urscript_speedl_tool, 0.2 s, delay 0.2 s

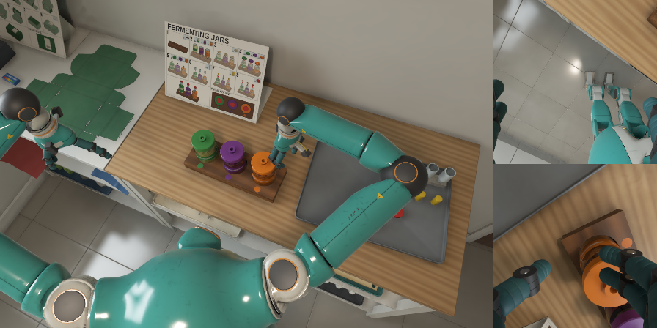R 67 905 487, 0 100 0, -75 0 -66, 46, tips 0 -32 146, 12 31 147, -12 31 146. L -503 747 416, 0 100 0, 99 0 12, 126, tips 0 75 145, 12 -74 147, -12 -74 147. Base. Camera 1088, -6 89 46, 100 7 0

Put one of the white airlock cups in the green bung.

speedl(in_tool([0.175, -0.156, 0.035, -0.01, -0.01, -0.02]), a=5) # right
rq_move(162) # right
set_thumb([0.000, 0.000, 0.000]) # right
set_index([0.000, 0.000, 0.000]) # right
set_middle([0.000, 0.000, 0.000]) # right
speedl(in_tool([0.000, 0.000, 0.000, 0.00, 0.00, 0.00]), a=5) # left
rq_move(0) # left
set_thumb([0.000, 0.000, 0.000]) # left
set_index([0.000, 0.000, 0.000]) # left
set_middle([0.000, 0.000, 0.000]) # left
set_base([0.000, 0.000, 0.00])
